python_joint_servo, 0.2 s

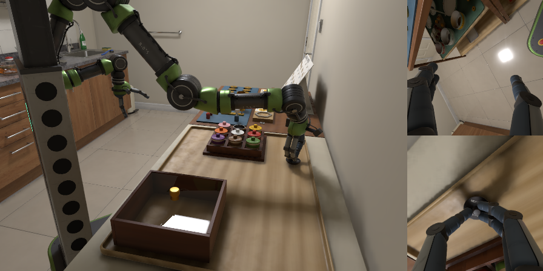R joints 42 32 63 33 -71 122, 580 -590 33, 0 0 -100, -98 -20 0, 9, tips 0 -14 145, 12 13 147, -12 13 146. L joints -1 -35 139 0 -109 1, 308 218 56, 57 0 -82, -82 0 -57, 126, tips 0 75 145, 12 -74 147, -12 -74 147. Torso joints 642. Base. Camera -215 -1165 510, 52 76 -40, 82 -57 1
right.servo_j([0.726, 0.559, 1.094, 0.574, -1.245, 2.137])
right.gripper.move(0.009)
right.move_thumb(0.000, -0.014, 0.145)
right.move_index(0.012, 0.013, 0.147)
right.move_middle(-0.012, 0.013, 0.146)
left.servo_j([-0.013, -0.608, 2.421, 0.001, -1.909, 0.011])
left.gripper.move(0.126)
left.move_thumb(0.000, 0.075, 0.145)
left.move_index(0.012, -0.074, 0.147)
left.move_middle(-0.012, -0.074, 0.147)
torso.move(0.642)
base.move(0.000, 0.000, 0.000)

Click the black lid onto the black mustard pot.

right.servo_j([0.726, 0.558, 1.100, 0.573, -1.250, 2.141])
right.gripper.move(0.002)
right.move_thumb(0.000, -0.010, 0.145)
right.move_index(0.012, 0.008, 0.147)
right.move_middle(-0.012, 0.008, 0.146)
